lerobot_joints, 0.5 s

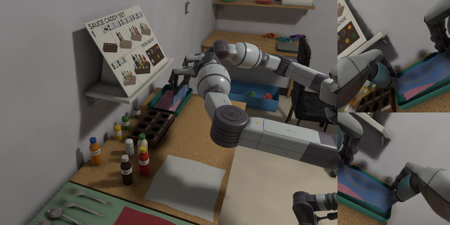R joints 117 60 -64 97 -127 61 -140, 918 -365 155, 34 1 -94, 94 0 34, 0, tips 21 42 155, 30 60 154, 6 59 153. L joints 132 9 -84 83 39 -81 75, 920 -176 156, 34 1 -94, -94 0 -34, 0, tips 20 -44 155, 28 -62 155, 6 -59 153. Torso joints 262. Base. Camera 525 982 768, 30 -79 -53, -94 -35 0
{"right_j1.pos": 116.8, "right_j2.pos": 59.6, "right_j3.pos": -64.5, "right_j4.pos": 97.3, "right_j5.pos": -127.1, "right_j6.pos": 60.9, "right_j7.pos": -139.8, "right_grip.pos": 0, "right_thumb_x.pos": 20.8, "right_thumb_y.pos": 42.5, "right_thumb_z.pos": 154.8, "right_index_x.pos": 29.5, "right_index_y.pos": 59.8, "right_index_z.pos": 154.0, "right_middle_x.pos": 6.0, "right_middle_y.pos": 58.6, "right_middle_z.pos": 153.4, "left_j1.pos": 131.5, "left_j2.pos": 9.4, "left_j3.pos": -84.3, "left_j4.pos": 82.7, "left_j5.pos": 39.0, "left_j6.pos": -80.8, "left_j7.pos": 75.1, "left_grip.pos": 0, "left_thumb_x.pos": 20.3, "left_thumb_y.pos": -44.3, "left_thumb_z.pos": 155.0, "left_index_x.pos": 28.1, "left_index_y.pos": -62.4, "left_index_z.pos": 154.7, "left_middle_x.pos": 6.4, "left_middle_y.pos": -58.7, "left_middle_z.pos": 153.5, "t1.pos": 262.5, "forward.pos": 0.0, "left.pos": 0.0, "turn_left.pos": 0.0}

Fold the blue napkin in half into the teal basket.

{"right_j1.pos": 116.1, "right_j2.pos": 59.5, "right_j3.pos": -64.6, "right_j4.pos": 97.2, "right_j5.pos": -128.1, "right_j6.pos": 60.0, "right_j7.pos": -139.3, "right_grip.pos": 0, "right_thumb_x.pos": 24.9, "right_thumb_y.pos": 78.7, "right_thumb_z.pos": 140.3, "right_index_x.pos": 28.5, "right_index_y.pos": 41.7, "right_index_z.pos": 145.5, "right_middle_x.pos": 6.8, "right_middle_y.pos": 51.7, "right_middle_z.pos": 149.6, "left_j1.pos": 130.9, "left_j2.pos": 9.4, "left_j3.pos": -84.6, "left_j4.pos": 82.7, "left_j5.pos": 38.0, "left_j6.pos": -80.2, "left_j7.pos": 75.5, "left_grip.pos": 0, "left_thumb_x.pos": 25.0, "left_thumb_y.pos": -80.8, "left_thumb_z.pos": 140.4, "left_index_x.pos": 28.8, "left_index_y.pos": -41.7, "left_index_z.pos": 145.6, "left_middle_x.pos": 7.0, "left_middle_y.pos": -51.4, "left_middle_z.pos": 149.6, "t1.pos": 262.5, "forward.pos": 0.0, "left.pos": -0.1, "turn_left.pos": 0.0}
